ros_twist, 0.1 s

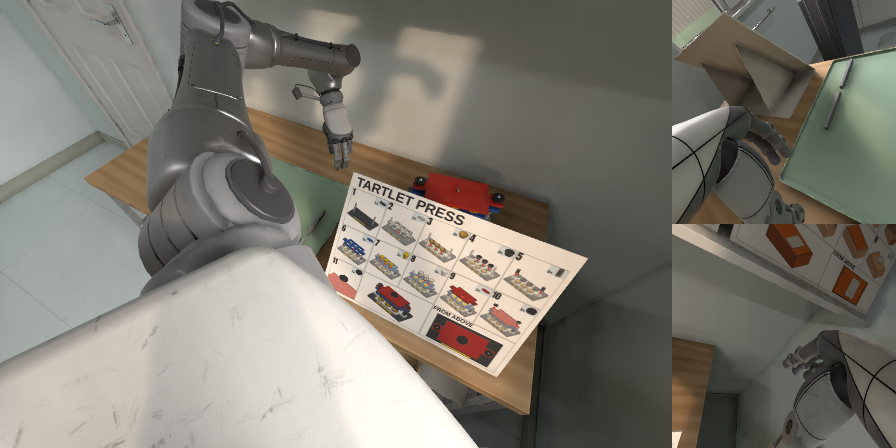R 573 -41 542, 0 0 -100, 100 0 0, 104, tips 9 -10 133, 25 112 135, 7 113 135, -11 113 131. L 445 625 109, -1 0 -100, 18 98 0, 55, tips 13 -16 134, 25 -86 135, 7 -87 135, -11 -44 71. Base. Head 58 53. Camera 95 66 653, 32 51 -80, 84 -54 0

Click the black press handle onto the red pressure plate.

right_twist: {linear: {x: 0.000, y: 0.000, z: 0.000}, angular: {x: 0.00, y: 0.00, z: 0.00}}
right_gripper: {position: 0.104}
right_thumb: {thumb_x: 0.000, thumb_y: 0.000, thumb_z: 0.000}
right_index: {index_x: 0.000, index_y: 0.000, index_z: 0.000}
right_middle: {middle_x: 0.000, middle_y: 0.000, middle_z: 0.000}
right_ring: {ring_x: 0.000, ring_y: 0.000, ring_z: 0.000}
left_twist: {linear: {x: -0.096, y: 0.144, z: -0.019}, angular: {x: 0.06, y: -0.03, z: 0.71}}
left_gripper: {position: 0.055}
left_thumb: {thumb_x: 0.000, thumb_y: 0.000, thumb_z: 0.000}
left_index: {index_x: 0.000, index_y: 0.000, index_z: 0.000}
left_middle: {middle_x: 0.000, middle_y: 0.000, middle_z: 0.000}
left_ring: {ring_x: 0.000, ring_y: 0.000, ring_z: 0.000}
cmd_vel: {linear: {x: 0.000, y: 0.000}, angular: {z: 0.00}}
head: {pan: 0.00, tilt: 0.00}
